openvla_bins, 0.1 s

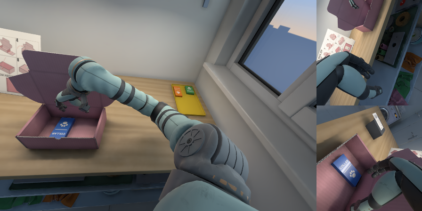R -308 15 477, -13 57 81, -99 -11 -9, 68, tips 12 -1 105, 18 79 105, 3 80 106. L -621 278 80, -39 63 67, -26 63 -74, 27, tips 12 -20 105, 18 -60 105, 4 -60 105. Base. Head -59 37. Camera 1316, 17 -73 -66

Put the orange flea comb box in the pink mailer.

147 128 128 135 135 132 205 128 126 128 127 130 128 128 128 128 128 128 128 128 128 128 88 128 128 128 128 128 128 128 128 128 128 128 128 128 128
